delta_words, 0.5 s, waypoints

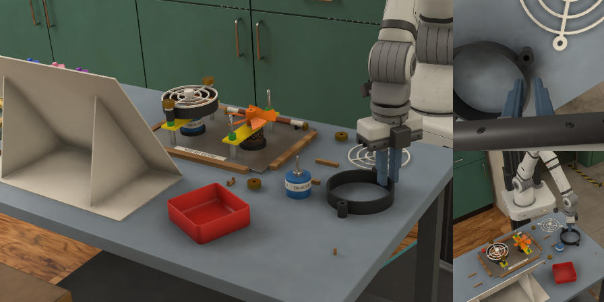R 254 671 1210, 0 100 -1, 93 1 37, 14. Base. Camera 699, -3 44 90, 100 7 0

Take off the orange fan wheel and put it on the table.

R left 117 up 73 away 101 cw 27 open 22 B500500500
